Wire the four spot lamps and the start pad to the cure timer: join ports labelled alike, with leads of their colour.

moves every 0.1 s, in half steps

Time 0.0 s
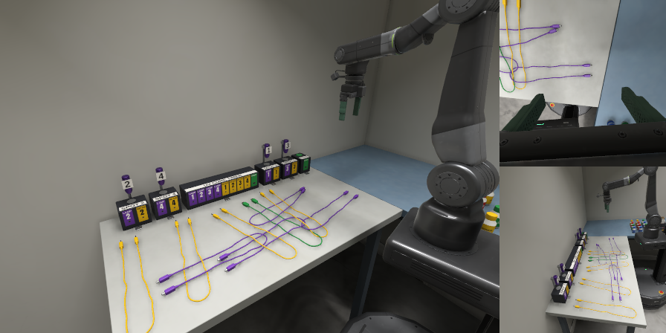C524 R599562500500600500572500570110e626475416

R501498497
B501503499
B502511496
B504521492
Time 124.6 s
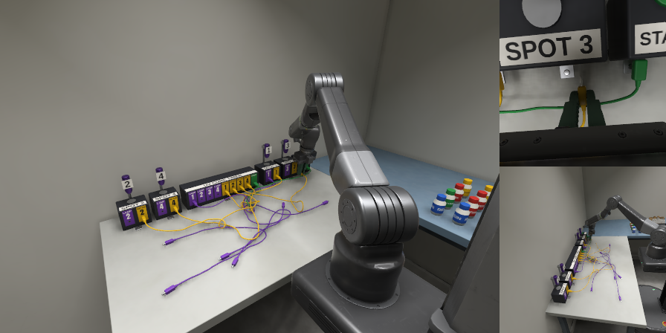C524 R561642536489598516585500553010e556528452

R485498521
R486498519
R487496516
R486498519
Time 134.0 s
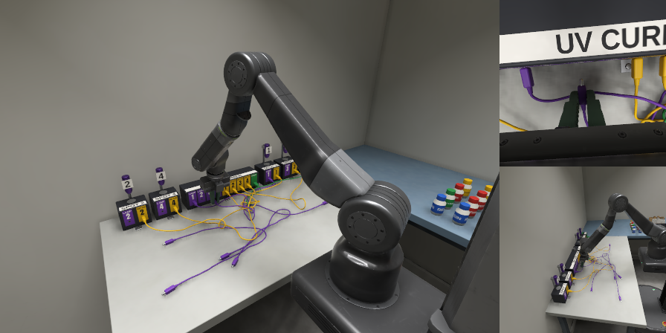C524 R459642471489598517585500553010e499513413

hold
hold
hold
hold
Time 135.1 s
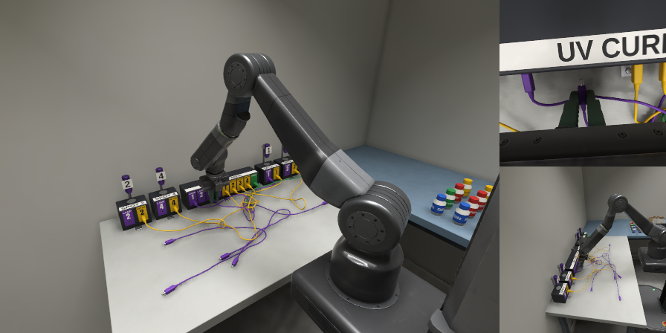C524 R458642473489598517585500553010e498514413

R486498525
R488498520
R490498517
R488498520
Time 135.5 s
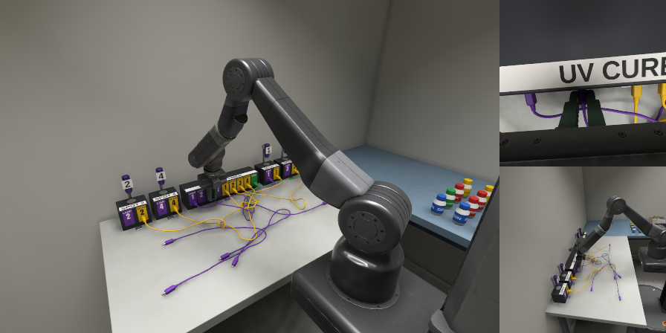C524 R456642477490598516585500553010e497517415

R487498522
R488498520
hold
hold
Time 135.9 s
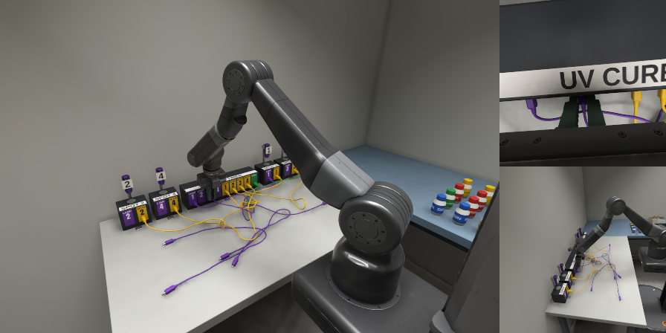C524 R455642478490598515585500553010e497518416

R498498505
R503498497
R504498494
hold
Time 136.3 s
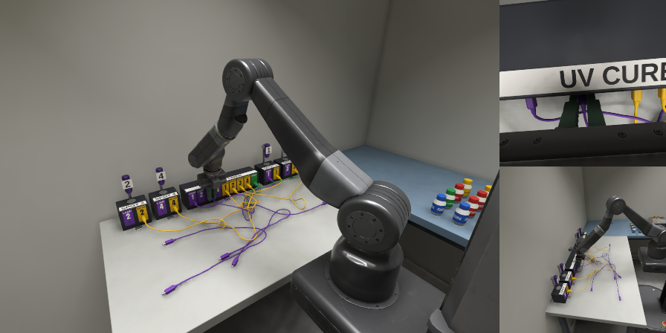C524 R455642478489598517585500553010e497517416

hold
R505498496500500500516
hold
hold
hold
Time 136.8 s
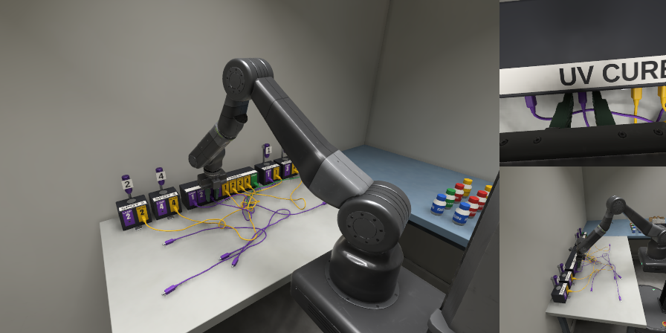C524 R456642478489598517585500553026e497516415

hold
hold
R503486497
R506462493
R517442489500504500500
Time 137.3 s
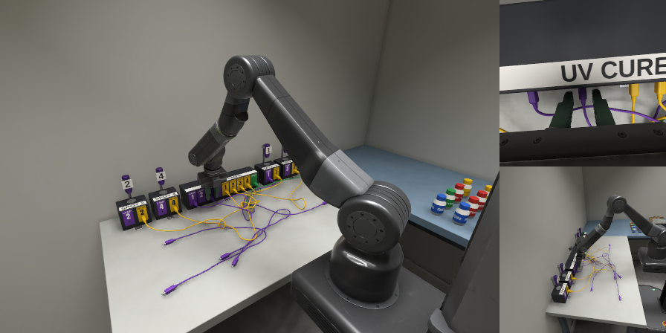C524 R456638477489598517585500553026e499514414

R533434487500510500500
R552442490500516500500
R569460494500520500500
R585480498500524500500
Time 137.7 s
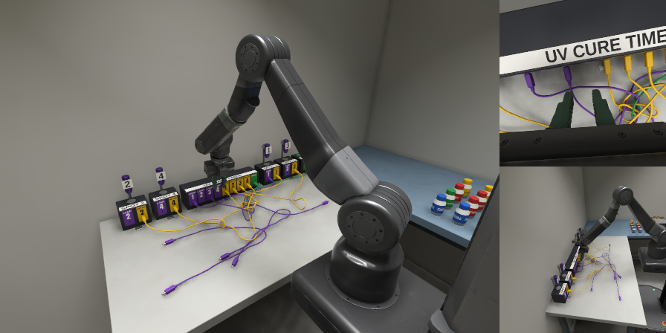C524 R467626475491598518590500543026e507503409

R599494499500530500500
R603500500499536498500
R606502501499538498500
R604502502500538500500
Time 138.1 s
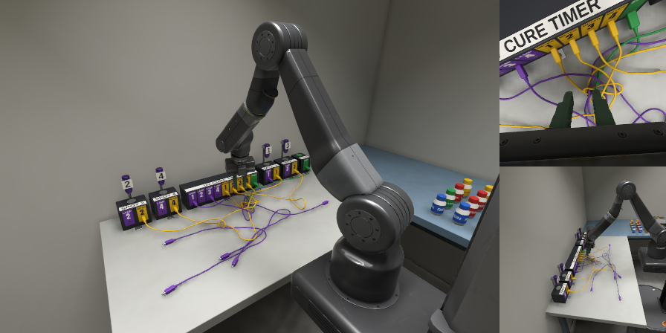C524 R489626475496598519598500519026e517498410

R601502500500540500500
R601502499500542500500
R600502501500542500500
R600500501499542498500
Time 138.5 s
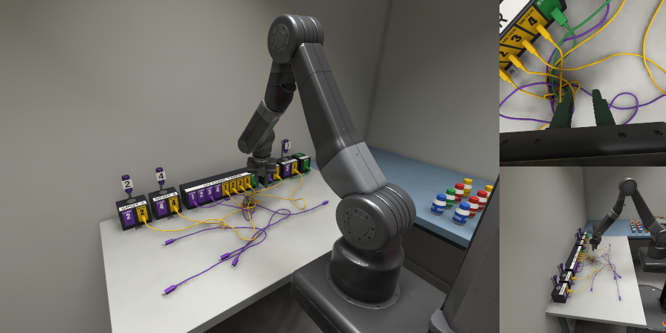C524 R511627476502598520599501487026e526495412

R600502501499542498500
R599502499502542499500
R601504499502542499500
R601508499499540498500
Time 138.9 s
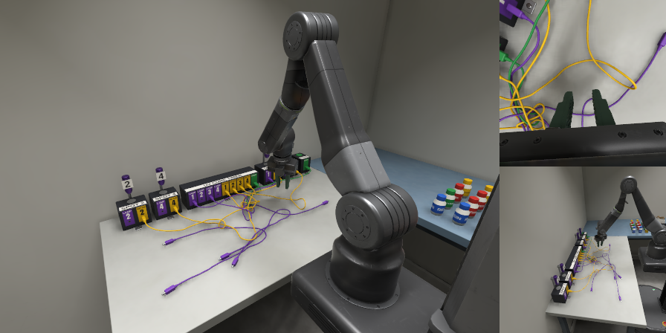C524 R533628476508598518590501456026e535493415

R600512501499538498500
R601518500500538500500
R603522500500536500500
R601526500502532499500
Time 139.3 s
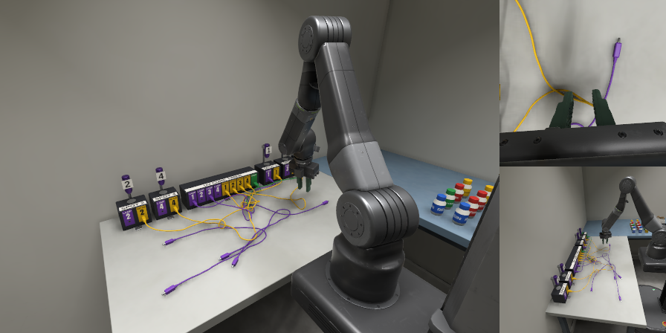C524 R556632476513598514573500432026e545495421

R600530501501530497500
R586528500499524498500
R564522498500516500500
R538512498502508499500
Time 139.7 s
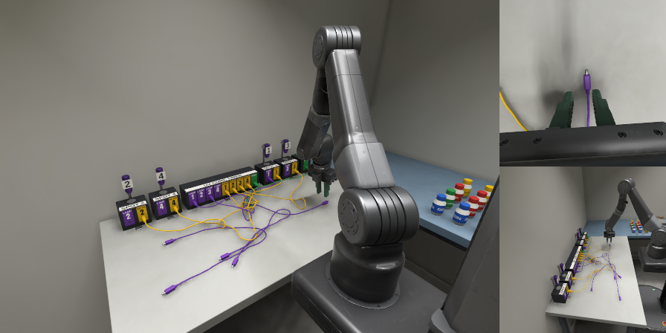C524 R575638477515598511560500420026e555499428

R514504499
hold
hold
hold
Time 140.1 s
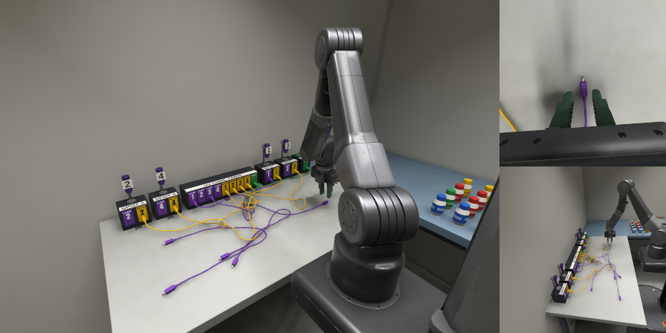C524 R577639477516598512559500419026e556500429

hold
hold
R499498496
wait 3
R501518497
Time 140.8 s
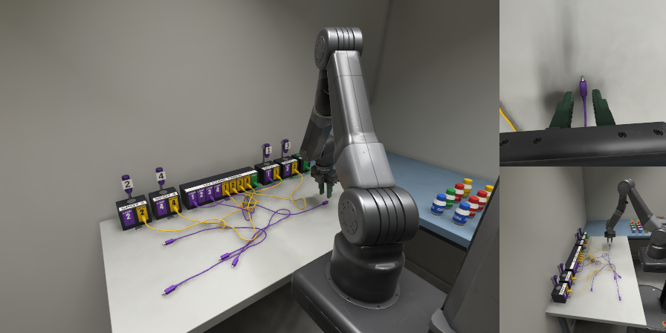C524 R577639477516598512559500419026e556499429

R501536497
R501536497
R499528498
R499522498
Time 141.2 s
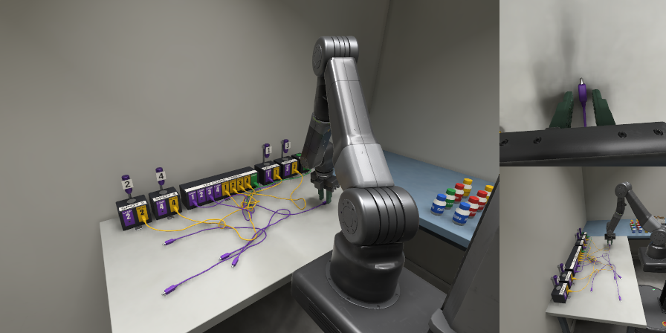C524 R577646477516598512559500419026e556505435

R499516498
R499508498
hold
R500498496
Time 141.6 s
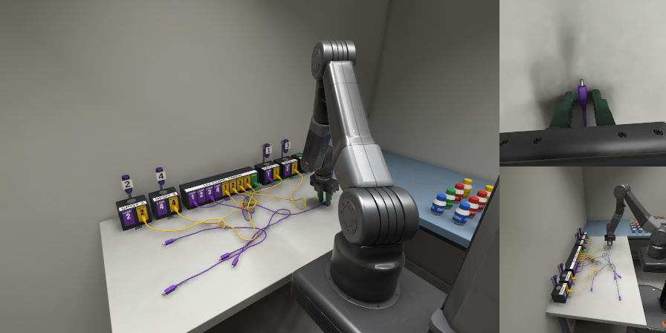C524 R577649477516598512559500419026e556507437

R500498496500500500473
hold
hold
hold
